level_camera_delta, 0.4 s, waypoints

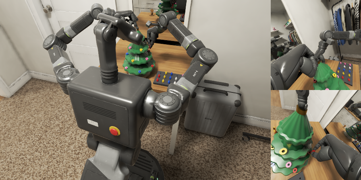R 54 615 1019, -15 98 -8, -43 1 90, 0, tips 17 36 124, 17 56 126, 6 45 63, -10 43 56, -22 42 51. L -29 478 982, 57 81 -14, -78 48 -40, 0, tips 21 -44 80, 17 -51 125, 6 -44 74, -10 -40 66, -22 -39 60. Base. Camera 1596, -5 70 71, 100 7 0

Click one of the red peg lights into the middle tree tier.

R489508496499500499500t501514495i502484494m500500501r500500500l500500500 L501507501500500501500t499500500i499497501m500500500r500500500l500500500 B500500500
